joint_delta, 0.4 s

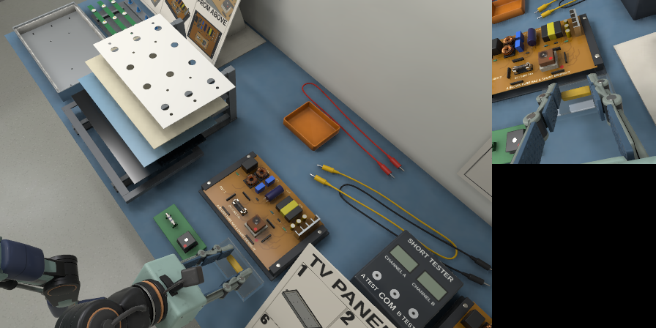R joints 80 75 61 121 -144 13 -119, 572 -105 63, 70 31 -64, 40 -92 0, 43. Torso joints 430. Base. Camera 545 -308 754, 13 50 -85, 97 -26 0

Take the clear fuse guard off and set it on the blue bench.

R500506499498497502498517 B500500500
